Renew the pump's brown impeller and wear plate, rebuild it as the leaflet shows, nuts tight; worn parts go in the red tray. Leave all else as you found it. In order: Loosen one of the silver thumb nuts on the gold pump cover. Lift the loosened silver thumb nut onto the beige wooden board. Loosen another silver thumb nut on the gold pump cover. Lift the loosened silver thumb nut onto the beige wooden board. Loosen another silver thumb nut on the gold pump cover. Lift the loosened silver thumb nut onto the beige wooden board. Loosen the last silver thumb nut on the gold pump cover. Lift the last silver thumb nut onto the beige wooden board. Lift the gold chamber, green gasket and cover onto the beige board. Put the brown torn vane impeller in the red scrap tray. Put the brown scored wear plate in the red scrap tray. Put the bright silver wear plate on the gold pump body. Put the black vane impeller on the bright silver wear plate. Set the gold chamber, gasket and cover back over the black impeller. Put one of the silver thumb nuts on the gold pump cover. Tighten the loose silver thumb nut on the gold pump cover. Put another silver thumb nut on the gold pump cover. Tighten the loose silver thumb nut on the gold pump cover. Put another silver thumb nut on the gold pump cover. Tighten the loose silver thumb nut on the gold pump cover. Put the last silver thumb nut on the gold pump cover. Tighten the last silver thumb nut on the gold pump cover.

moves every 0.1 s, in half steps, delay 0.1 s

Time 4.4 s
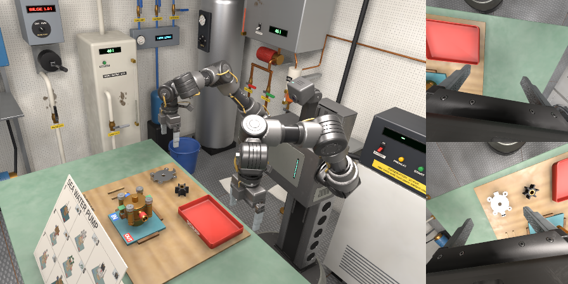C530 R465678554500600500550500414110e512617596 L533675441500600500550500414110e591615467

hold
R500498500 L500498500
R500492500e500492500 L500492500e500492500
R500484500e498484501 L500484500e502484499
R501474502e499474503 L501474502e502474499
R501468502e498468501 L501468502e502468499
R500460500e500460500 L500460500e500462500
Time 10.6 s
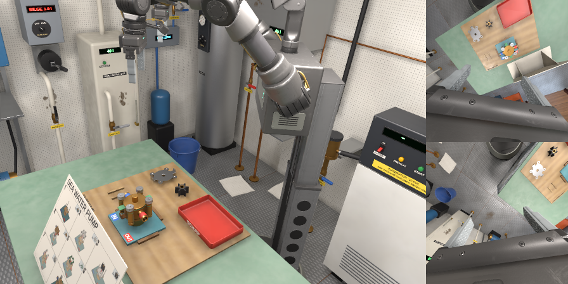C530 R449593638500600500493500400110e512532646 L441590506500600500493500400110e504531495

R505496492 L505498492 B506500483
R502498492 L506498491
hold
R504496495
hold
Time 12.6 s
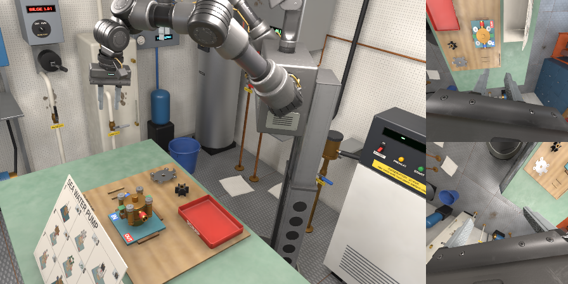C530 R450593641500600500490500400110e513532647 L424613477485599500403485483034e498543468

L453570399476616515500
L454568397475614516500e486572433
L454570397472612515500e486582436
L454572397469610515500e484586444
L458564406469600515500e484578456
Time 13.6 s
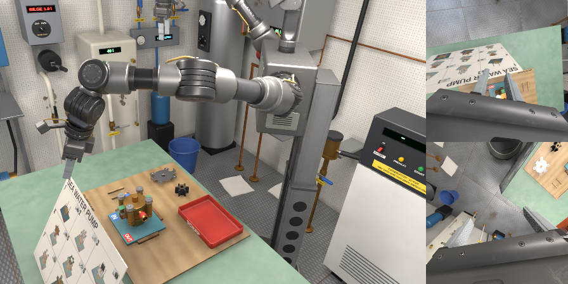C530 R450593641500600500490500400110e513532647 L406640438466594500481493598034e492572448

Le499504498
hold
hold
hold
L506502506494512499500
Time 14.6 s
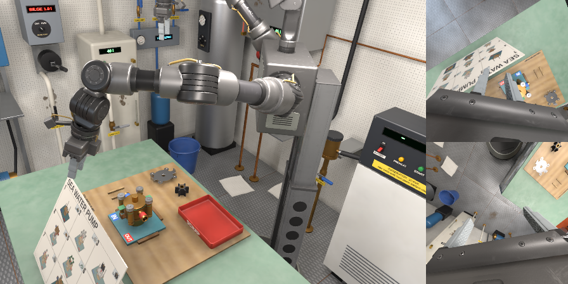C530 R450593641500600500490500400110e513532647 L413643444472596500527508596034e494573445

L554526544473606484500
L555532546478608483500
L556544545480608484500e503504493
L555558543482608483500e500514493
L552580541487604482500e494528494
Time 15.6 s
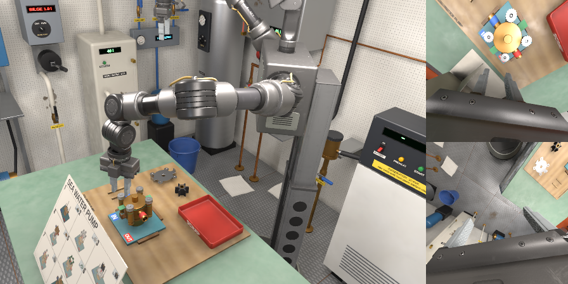C530 R450593641500600500490500400110e513532647 L437679463497600500592503462034e492585443

L520566516500538496500
L514540510501524497500
L506518506
L504508502
L500504500500500500500
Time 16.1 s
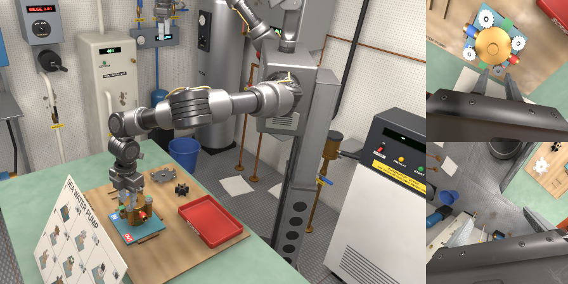C530 R450593641500600500490500400110e513532647 L440689465500600500583500444034e489590444

hold
hold
hold
L503506501
L506514501
L506524501
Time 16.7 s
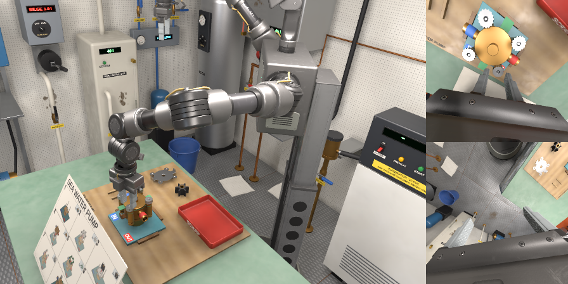C530 R450593641500600500490500400110e513532647 L440691465500600500583500444034e489591444

L503526501
L500522500
L500516500
hold
hold
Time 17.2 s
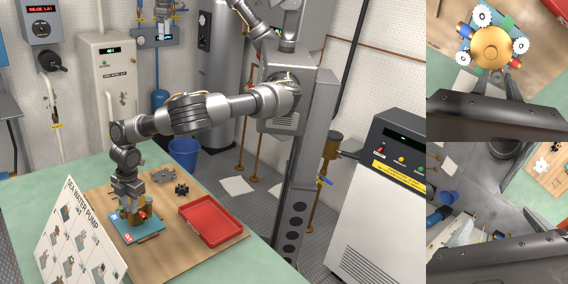C530 R450593641500600500490500400110e513532647 L440696465500600500583500444034e489594445

hold
hold
L500500500500500500466
L501500502500492500500
L501500502500450500500
L501500502500404500500
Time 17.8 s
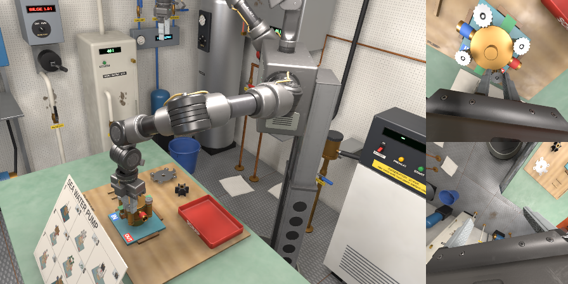C530 R450593641500600500490500400110e513532647 L440696465500600500589500455025e489594444

L501500502500376500500
L501500502500370500500
L501500502500370500500
L501500502500370500500
L501500502500370500500e504516495
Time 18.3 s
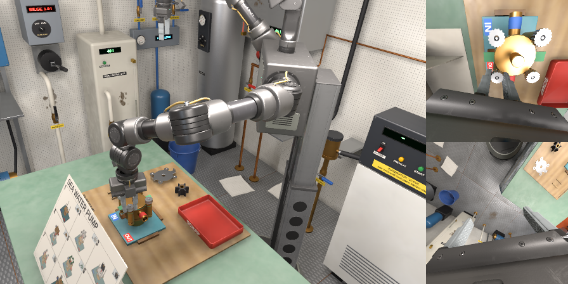C530 R450593641500600500490500400110e513532647 L441696465500600500581500559025e490600442

L501500502500372500500
L501500502500370500500
L501500502500370500500
L500500500500370500500
L500500500500372500500e500498500
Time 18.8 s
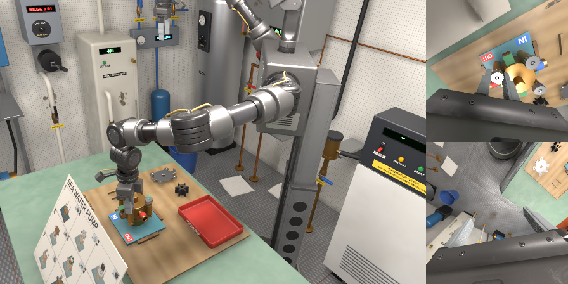C530 R450593641500600500490500400110e513532647 L441696465500600500482500598025e491604441

L500500500500372500500
L500500500500370500500e497496499
L500500500500368500500e502502499
L500500500500370500500
L500500500500370500500e500500500
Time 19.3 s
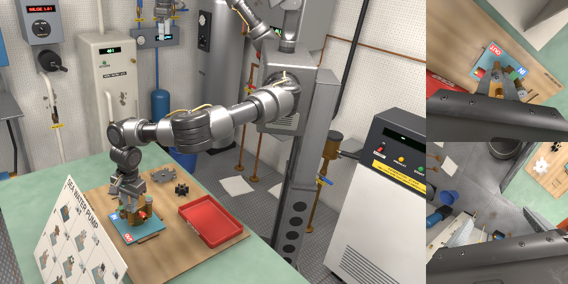C530 R450593641500600500490500400110e513532647 L441696465500600500404500527025e491604441

L500500500500370500500
L500500500500370500500e498494501
L500500500500370500500
L502500499500370500500e500494500
L502500499500370500500e497496499
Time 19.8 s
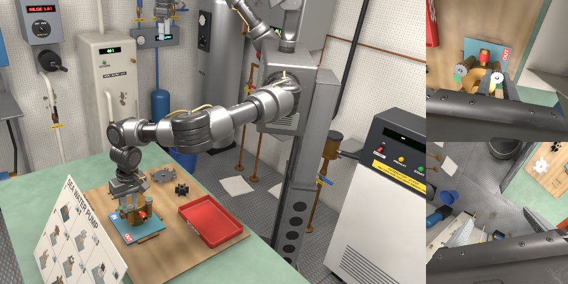C530 R450593641500600500490500400110e513532647 L440696465500600500434500425025e491604441

L503500501500370500500
L501500502500370500500e500504500
L501500502500370500500e501498502
L503500501500380500500
L503500501500422500500
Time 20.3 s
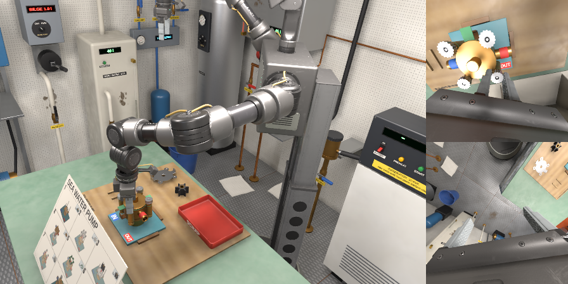C530 R450593641500600500490500400110e513533647 L440696465500600500538500407025e491604441

L501500502500466500500
hold
hold
hold
L501500502500550500510
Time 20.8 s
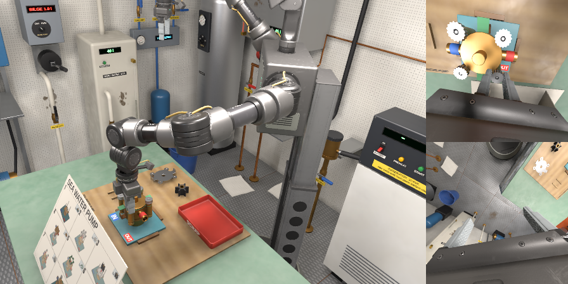C530 R450593641500600500490500400110e513533647 L440696465500600500551500414025e491605441

L501500502500600500506
L501500502500626500500e498482504
L502500499500628500500
L500498500500628500500
L500500500500630500500e496480505
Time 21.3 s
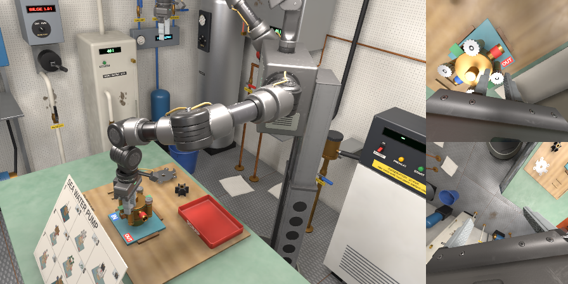C530 R450593641500600500490500400110e513533647 L441696465500600500456500410031e491602442

L500500500500630500500
L500500500500630500500
L500498500500630500500e495478508
L500498500500630500500
L500498500500630500500e498492501
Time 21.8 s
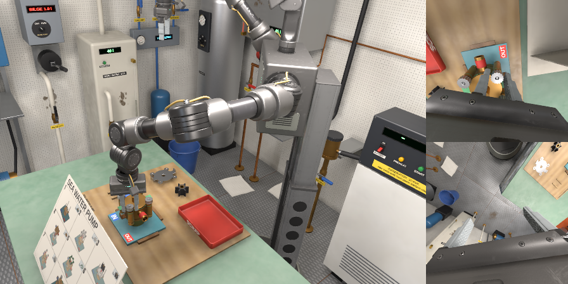C530 R450593641500600500490500400110e513533647 L441696465500600500400500501031e490596443

L501500502500630500500
L500500500500630500500e500504500
L500500500500628500500
L500500500500630500500e500500500
L500500500500630500500
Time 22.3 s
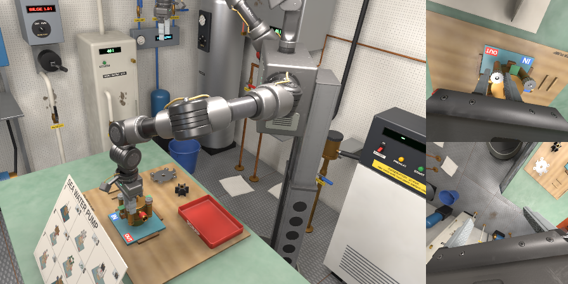C530 R450593641500600500490500400110e513533647 L440696465500600500457500590031e489596444

L500500500500630500500e501502497
L500498500500630500500
L502500499500628500500e502506496
L501500502500628500500
L502500499500630500500e504500495
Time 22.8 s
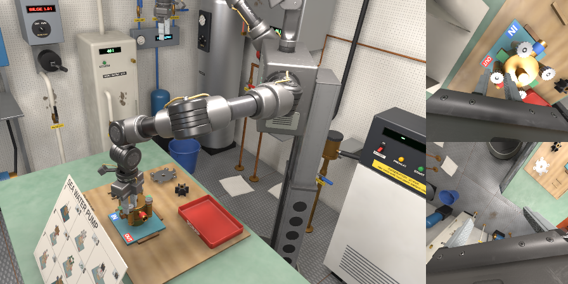C530 R450593641500600500490500400110e513532648 L441696465500600499563500578031e489596444

L498498501500630500500e500502500
L500500500500628500500
L500500500500612500470
L501500502500530500500
L501498502500438500500
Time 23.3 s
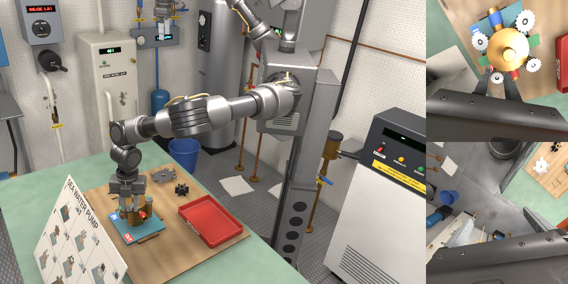C530 R450593641500600500490500400110e513533647 L441696465500600499600500500025e489595444

L501498502502382499500
L501498502500370500500
L501498502500368500500
L500498500500368500500
L500498500500370500500
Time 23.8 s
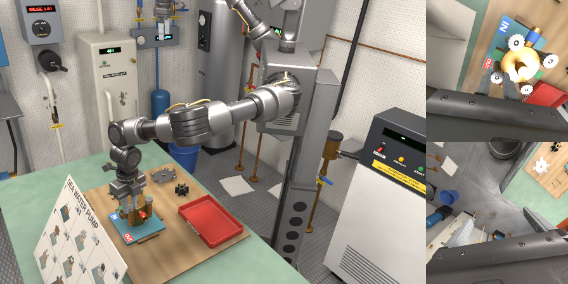C530 R450593641500600500490500400110e513533647 L441696465500600500548500588025e490601442

L500498500500370500500
L500498500500372500500
L500498500500370500500e502500499
L500498500500372500500
L500498500500372500500e500492500
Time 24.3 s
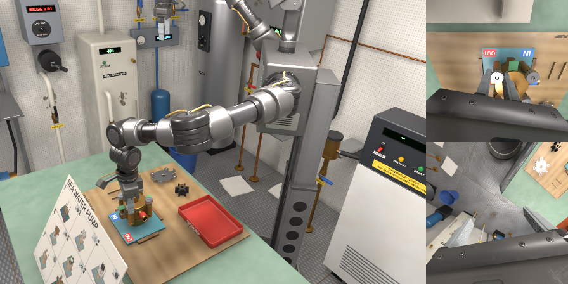C530 R450593641500600500490500400110e513533647 L441696465501600500441500581025e491604441

L500498500500370500500
L500498500498370501500e502502499
L500498500500370500500e499498498
L500498500500370500500
L500498500500370500500e502498499
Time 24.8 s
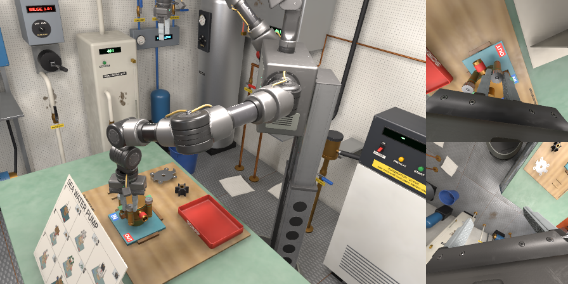C530 R450593641500600500490500400110e513533647 L441696466500600500402500482025e491604441

L500498500500372500500e497496499
L502498499500372500500e499494498
L502498499500372500500e502496499
L502498499500372500500
L502498499500370500500e499498498
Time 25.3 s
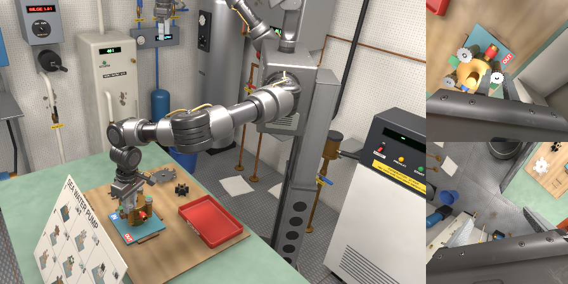C530 R450593641500600500490500400110e513532648 L440696465500600500473500404025e491604441

L502498499500370500500
L503498501500378500500
L501498502500418500500
L501498502500466500500
hold
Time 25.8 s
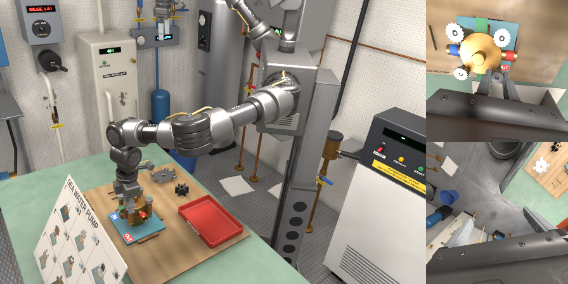C530 R450593641500600500490500400110e513532647 L440696465500600500551500414025e492606441

hold
hold
L501498502500550500510e497484502
L501498502500600500505
L500498500500628500500
L502500499500630500500
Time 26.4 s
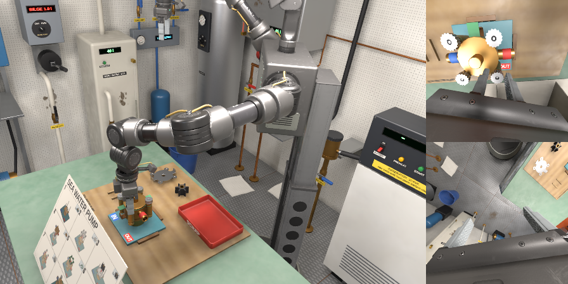C530 R450593641500600500490500400110e513533647 L440695465500600500511500401030e491603441

L502500499500630500500e497480507
L500500500500628500500
L500498500500630500500
L500500500500630500500
L501500502500630500500e494478509
